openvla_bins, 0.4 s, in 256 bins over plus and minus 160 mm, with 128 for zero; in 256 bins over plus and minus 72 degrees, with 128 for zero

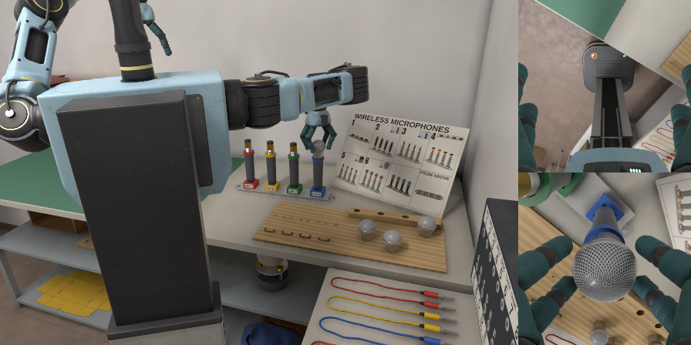R 208 -93 1325, 6 91 40, 93 -20 32, 46, tips 19 -31 131, 19 31 131, -19 31 131, -19 -31 131. L -335 -355 1109, 6 91 40, 99 -11 11, 112, tips 19 66 131, 19 -66 131, -19 -66 131, -19 66 131. Base. Camera 1441, -6 -91 -40

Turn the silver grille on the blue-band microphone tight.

128 128 129 123 59 98 97 128 132 128 128 123 128 128 123 128 128 133 128 128 128 128 128 128 128 255 128 128 128 128 128 128 128 128 128 128 128 128 128 128 128
